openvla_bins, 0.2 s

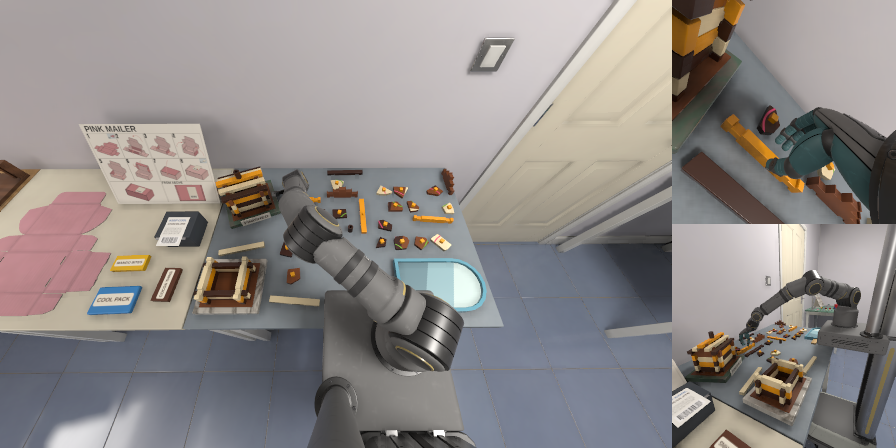R -139 -117 898, 0 53 85, -2 -85 53, 22, tips 12 22 105, 18 56 105, 3 57 106. Base. Head 0 58. Camera 745, 0 -53 -85

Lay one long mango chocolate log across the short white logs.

127 133 137 128 128 130 53 129 132 128 128 126 128 128 125 128 128 128 128 128 128
